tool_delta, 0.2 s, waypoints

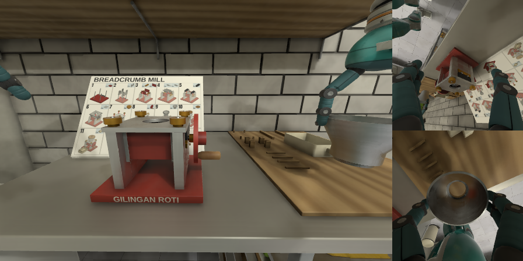R 311 40 238, 1 100 0, 91 -1 -41, 102, tips 0 -61 146, 12 59 147, -12 58 147. L -253 -11 166, 34 91 24, -57 0 82, 126, tips 0 75 146, 12 -74 146, -12 -74 147. Base. Head -20 14. Camera 185, 0 24 97, 100 0 0

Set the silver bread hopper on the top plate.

R486453473500500499486t500518501i500486501m500485501 L500500501501500501500t500500500i500500500m500500500 B500500500 E500498
